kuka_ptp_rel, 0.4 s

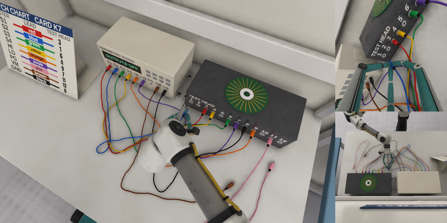R joints 111 55 -105 114 -133 59 72, 704 -191 59, 78 4 -63, -63 -3 -78, 7, tips 0 -7 198, 10 4 199, -11 4 199. Torso joints 254. Base. Camera 386 -288 724, 40 21 -89, 47 -88 0

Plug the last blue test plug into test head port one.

PTP_REL {A1 -0.46, A2 -1.42, A3 0.15, A4 -3.73, A5 1.29, A6 -1.75, A7 -2.08}
GRIP(0.0)
SET_index({index_x 1.0, index_y 0.1, index_z 1.0})
